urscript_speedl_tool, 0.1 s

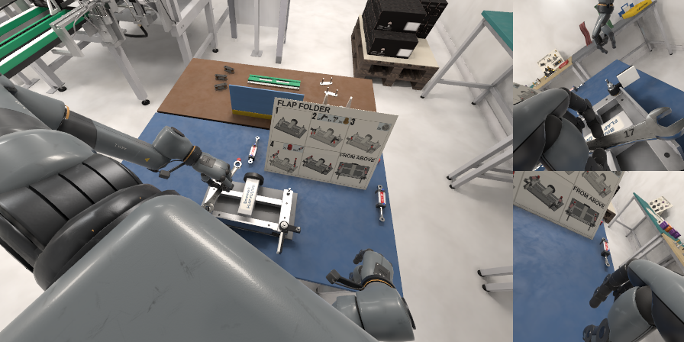R 275 615 67, 1 100 0, 65 0 76, 12, tips 17 27 124, 25 66 125, 6 44 74, -13 40 67. L -112 612 315, 19 97 -13, -95 22 22, 5, tips 17 -29 108, 25 -58 109, 6 -44 67, -13 -42 60. Base. Head 36 58. Camera 743, 0 85 53, 100 0 0

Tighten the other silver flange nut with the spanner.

speedl(in_tool([0.000, 0.000, 0.000, 0.00, 0.00, 0.00]), a=5) # right
rq_move(224) # right
set_thumb([0.000, 0.000, 0.000]) # right
set_index([0.000, 0.000, 0.000]) # right
set_middle([0.000, 0.000, 0.000]) # right
set_ring([0.000, 0.000, 0.000]) # right
speedl(in_tool([0.034, -0.075, 0.061, 0.09, 0.37, 0.49]), a=5) # left
rq_move(255) # left
set_thumb([0.000, 0.000, 0.000]) # left
set_index([0.000, 0.000, 0.000]) # left
set_middle([0.000, 0.000, 0.000]) # left
set_ring([0.000, 0.000, 0.000]) # left
set_base([0.000, 0.000, 0.00])
set_head([0.00, 0.00])
